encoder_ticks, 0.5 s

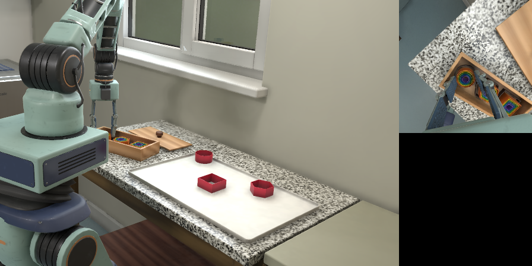R joints -9 51 25 94 -29 42 1, 502 244 48, 0 0 -100, 73 -68 0, 52. Torso joints 371. Base. Camera -702 -750 557, 85 43 -31, 47 -88 6
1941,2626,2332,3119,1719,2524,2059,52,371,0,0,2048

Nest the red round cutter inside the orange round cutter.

1953,2596,2342,3126,1733,2546,2051,67,371,0,0,2048
